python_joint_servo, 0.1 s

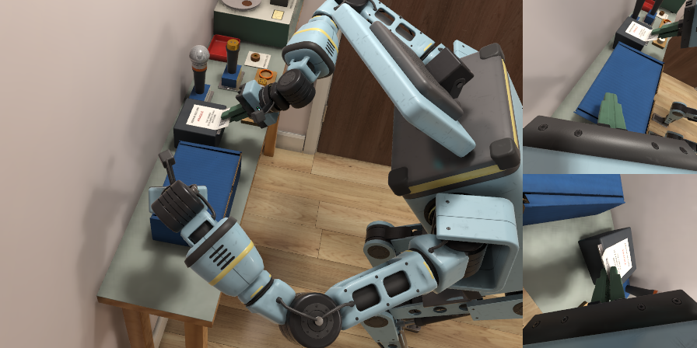R joints 149 27 -108 111 -128 74 6, 632 -87 92, 77 -1 -64, 64 -1 77, 4. L joints 118 42 -54 74 -75 82 -42, 671 217 138, 21 -67 -71, -96 -29 -1, 0. Torso joints 216. Base. Camera 426 944 1093, 7 -65 -76, -98 -19 7
right.servo_j([2.603, 0.463, -1.889, 1.945, -2.229, 1.291, 0.103])
right.gripper.move(0.004)
left.servo_j([2.062, 0.732, -0.948, 1.299, -1.317, 1.426, -0.737])
left.gripper.move(0.000)
torso.move(0.216)
base.move(0.000, 0.000, 0.000)

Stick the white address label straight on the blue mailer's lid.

right.servo_j([2.603, 0.463, -1.889, 1.944, -2.229, 1.290, 0.103])
right.gripper.move(0.000)
left.servo_j([2.123, 0.642, -0.946, 1.032, -1.273, 1.573, -1.008])
